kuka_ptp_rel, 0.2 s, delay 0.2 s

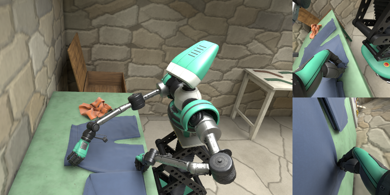R joints 74 -7 -72 31 82 -34 -73, 685 122 818, 54 0 -84, 6 100 4, 0, tips 14 54 122, 22 53 126, 4 47 125, -12 47 121, -28 49 109. L joints 35 88 -57 132 99 -43 -56, 299 200 816, 1 0 -100, -8 100 0, 0, tips 14 -44 124, 18 -59 126, 4 -58 125, -13 -51 121, -27 -54 110. Torso joints 239. Base. Camera 560 1059 1750, -22 -86 -47, -98 19 11

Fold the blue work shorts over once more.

R: PTP_REL {A1 2.45, A2 0.43, A3 -4.43, A4 1.09, A5 1.03, A6 -0.57, A7 8.86}
R: GRIP(0.6)
R: SET_thumb({thumb_x -4.4, thumb_y -41.9, thumb_z 20.6})
R: SET_index({index_x 2.2, index_y 29.0, index_z 9.0})
R: SET_middle({middle_x -1.5, middle_y 28.5, middle_z 7.2})
R: SET_ring({ring_x -1.0, ring_y 18.3, ring_z 2.3})
R: SET_little({little_x -3.1, little_y 20.0, little_z 3.0})
L: PTP_REL {A1 0.05, A2 0.37, A3 0.07, A4 0.26, A5 0.29, A6 0.13, A7 -0.14}
SET_torso({t1 -1.1})
